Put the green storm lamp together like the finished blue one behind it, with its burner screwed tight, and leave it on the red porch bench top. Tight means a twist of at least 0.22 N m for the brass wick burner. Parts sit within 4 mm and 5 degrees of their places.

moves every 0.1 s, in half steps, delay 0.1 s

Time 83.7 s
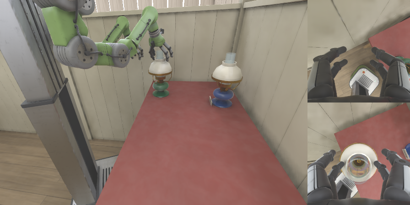C529 R509553493524589538585500447111t519436647i518564647m482555650r482446650e457533411 L464563548525592531579500439059t519538646i518462646m482463646r482538646e409543472

hold
hold
hold
hold
R497496493
R494488489
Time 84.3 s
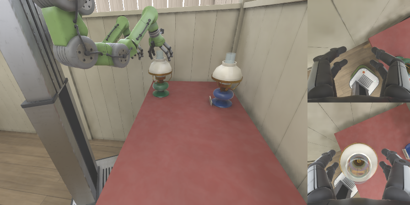C529 R509553493524589538585500447112t519436647i518564647m482564647r482436647e457533411 L464563548525592531579500439059t519538646i518462646m482463646r482538646e409543472

R487474480500502500500
R483458469500504500500
R485448453500508500500
R497446435500514500500
R513456421500518500500
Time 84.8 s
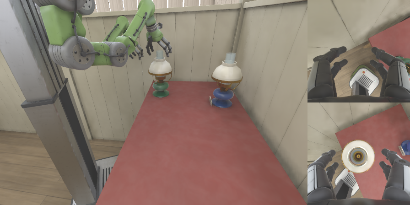C529 R506543485526589538582500443112t519436647i518564647m482564647r482436647e455530406 L464563548525592531579500439059t519538646i518462646m482463646r482538646e409543472

R528472415500518500500
R541490413500518500500
R548504415498518498500
R554516420498518498500
R555522422500518498500
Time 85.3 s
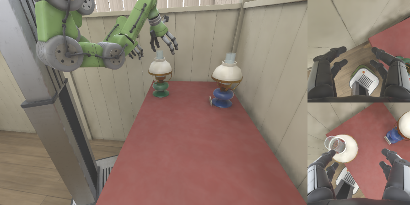C529 R516538462533588534572500431112t519436647i518564647m482564647r482436647e454531396 L464563547525592531579500439059t519538646i518462646m482463646r482538646e409543472

R557532426500518498500
R554544432500518498500
R546550441503518496500
R538554454503516496500
R523550469501512496500
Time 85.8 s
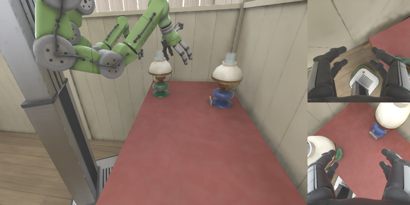C529 R531549444539587530560501420112t519436647i518564647m482564647r482436647e454539388 L464563547525592531579500439059t519538646i518462646m482463646r482538646e409543472

R509536485500508498500
R501522494
hold
hold
hold
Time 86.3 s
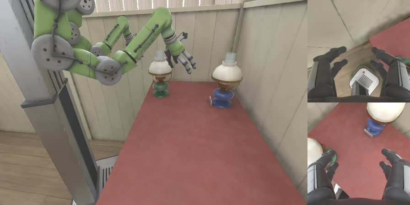C529 R534555441541587528556500417112t519436647i518564647m482564647r482436647e452541387 L464563547525592531579500439059t519538646i518462646m482463646r482538646e409543472

hold
hold
hold
hold
hold
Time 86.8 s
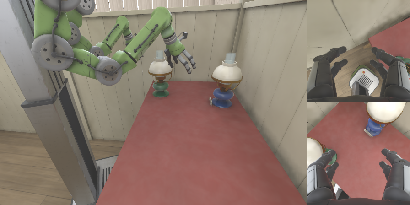C529 R534555441541587528556500417112t519436647i518564647m482564647r482436647e452541387 L464563547525592531579500439059t519538646i518462646m482463646r482538646e409543472

hold
hold
hold
hold
hold
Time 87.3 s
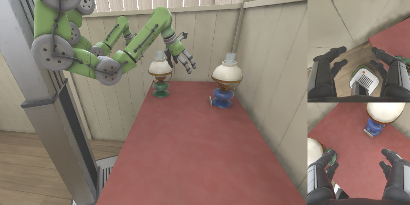C529 R534555441541587528556500417112t519436647i518564647m482564647r482436647e452541387 L464563547525592531579500439059t519538646i518462646m482463646r482538646e409543472

done
